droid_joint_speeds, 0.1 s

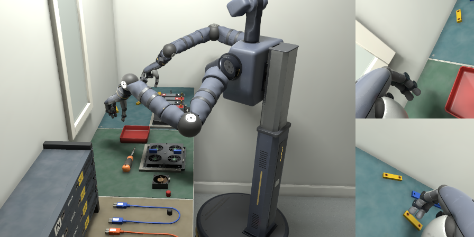R joints 98 2 -103 82 66 -59 66, 568 138 144, 0 2 -100, 91 42 0, 42, tips 15 18 124, 23 75 126, 7 75 125, -10 41 66, -21 39 59. L joints -34 63 52 112 74 -74 0, 400 531 149, 0 0 -100, -100 0 0, 42, tips 15 -19 124, 24 -75 126, 6 -75 125, -10 -41 66, -21 -39 59. Torso joints 713. Base. Camera -726 1514 874, 56 -70 -45, -78 -63 0

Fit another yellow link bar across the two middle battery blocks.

[-0.31, -0.25, 0.10, -1.00, -0.02, -0.01, -0.32, 0.56, 0.000, 0.000, 0.000, 0.000, 0.000, 0.000, 0.000, 0.000, 0.000, 0.000, 0.000, 0.000, 0.000, 0.000, 0.000, 0.00, 0.00, -0.02, 0.00, -0.01, 0.02, 0.00, 0.56, 0.000, 0.000, 0.000, 0.000, 0.000, 0.000, 0.000, 0.000, 0.000, 0.000, 0.000, 0.000, 0.000, 0.000, 0.000, 0.007, 0.000, 0.000, 0.00]
